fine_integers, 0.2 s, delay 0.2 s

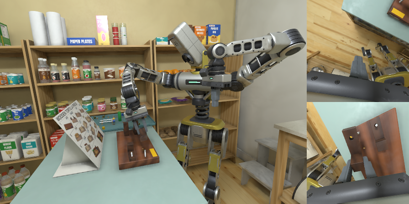R 483 -121 139, -18 18 -97, 64 -73 -26, 30. L 380 200 287, 0 0 -100, -48 -88 0, 0. Base. Camera 1051 383 439, -78 -59 -20, -59 80 -4
48253,-12150,13926,-27155,-10223,1550,2960,37984,20008,28739,-30423,7700,13,0,0,0,0

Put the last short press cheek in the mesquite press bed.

48866,-11761,12128,-29095,-13569,3680,6,37996,20012,28766,-30431,7702,3,0,0,-2,-1
